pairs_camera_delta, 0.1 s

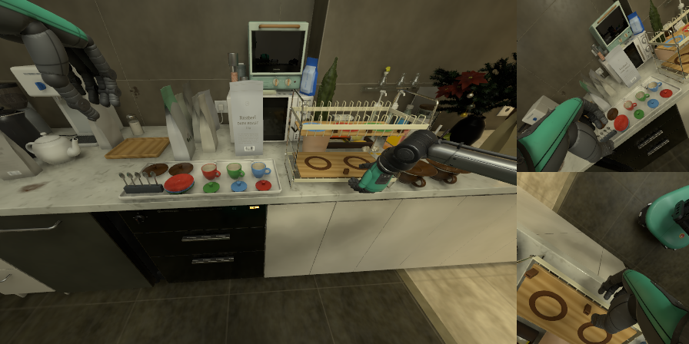R 350 8 583, -1 -20 98, 0 98 20, 36, tips 15 22 126, 22 74 127, 4 71 126, -13 63 120, -27 67 109. L -249 -107 271, -1 70 71, -1 71 -70, 30, tips 15 -24 125, 21 -69 125, 4 -69 125, -12 -70 122, -27 -72 109. Base. Head 0 30. Camera 471, 0 -81 -59

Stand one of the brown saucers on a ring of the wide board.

R: grip=+57 thumb thumb_x=+1 thumb_y=-31 thumb_z=-2 index index_x=+2 index_y=+28 index_z=-2 middle middle_x=+2 middle_y=+32 middle_z=+0 ring ring_x=+3 ring_y=-25 ring_z=-41 little little_x=+7 little_y=-29 little_z=-31 | L: position x=+0 y=+0 z=+0 grip=+1 thumb thumb_x=+0 thumb_y=+0 thumb_z=+0 index index_x=+0 index_y=+0 index_z=+0 middle middle_x=+0 middle_y=+0 middle_z=-1 ring ring_x=+0 ring_y=+0 ring_z=+0 little little_x=-1 little_y=+0 little_z=+0 | base forward=+0 left=+0 turn_left=+0.0 | head pan=+0.1 tilt=+0.1
